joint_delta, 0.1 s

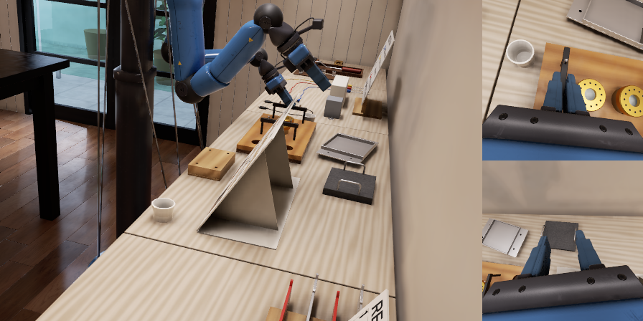R joints 25 1 141 22 -97 163, 490 -315 321, 74 6 -67, 8 -100 -1, 42. L joints 13 -24 122 18 -57 154, 429 235 99, 67 -11 -73, -17 -99 0, 9. Torso joints 801. Base. Camera 376 -1604 603, -6 92 -38, 99 10 10

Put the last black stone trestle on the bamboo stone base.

L500500493502506497491 B500500500
